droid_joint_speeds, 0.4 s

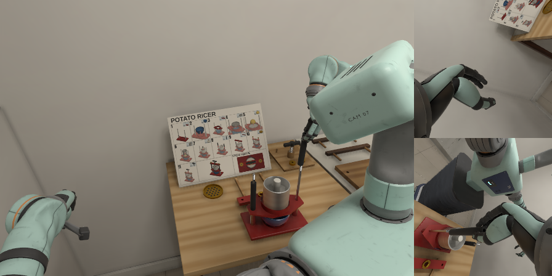R joints 70 84 -34 116 -73 108 58, 344 -212 337, 22 23 -95, -76 65 -2, 10, tips 13 24 104, 18 47 106, 3 47 106. L joints 14 93 0 106 94 -47 5, 521 442 271, 40 18 -90, -84 47 -28, 34, tips 12 -16 104, 18 -63 105, 4 -63 105. Torso joints 259. Base. Camera -83 376 745, 75 -44 -50, -54 -84 -7

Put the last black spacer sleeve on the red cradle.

[-0.02, -0.01, -0.03, 0.01, -0.04, -0.01, 0.00, 1.00, 0.000, 0.000, 0.000, 0.000, 0.000, 0.000, 0.000, 0.000, 0.000, 0.02, 0.00, -0.01, 0.00, 0.00, -0.01, 0.00, 0.58, 0.000, 0.000, 0.000, 0.000, 0.000, 0.000, 0.000, 0.000, 0.000, 0.000, 0.000, 0.000, 0.000]
